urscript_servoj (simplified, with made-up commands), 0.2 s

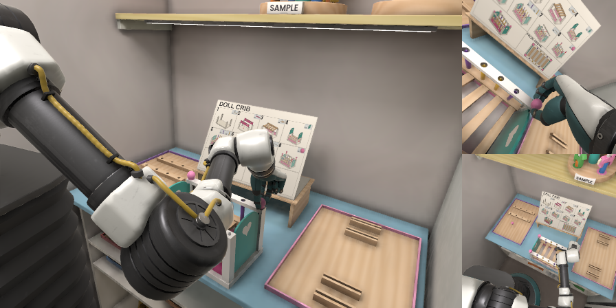R joints -9 51 108 36 -58 25, 425 -444 179, 0 1 -100, 99 -12 0, 18, tips 14 30 124, 23 63 125, 6 63 126, -10 43 56, -22 42 51. Torso joints 440. Base. Camera -224 -593 601, 86 32 -40, 36 -93 3
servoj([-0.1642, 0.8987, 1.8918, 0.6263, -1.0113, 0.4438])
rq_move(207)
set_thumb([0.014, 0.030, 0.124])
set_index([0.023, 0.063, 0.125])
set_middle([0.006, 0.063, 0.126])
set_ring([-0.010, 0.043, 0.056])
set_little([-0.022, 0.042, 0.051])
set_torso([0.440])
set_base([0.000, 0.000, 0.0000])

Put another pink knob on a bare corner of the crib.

servoj([-0.0514, 0.6511, 1.8902, 0.2085, -1.3147, 0.8021])
rq_move(246)
set_thumb([0.015, 0.045, 0.120])
set_index([0.022, 0.057, 0.123])
set_middle([0.006, 0.053, 0.122])
set_little([-0.021, 0.041, 0.052])
set_base([0.000, 0.000, -0.0002])
